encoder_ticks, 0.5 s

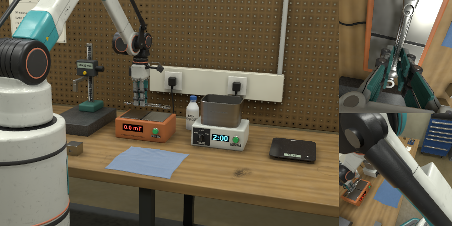R joints -35 48 138 0 90 81, 577 388 148, 0 0 -100, -71 -70 0, 15. Torso joints 130. Camera -181 -1283 617, 46 85 -27, 88 -47 2
1646,2593,3615,2048,3072,2968,15,130

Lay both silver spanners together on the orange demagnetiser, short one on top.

1646,2627,3653,2048,3073,2962,8,130
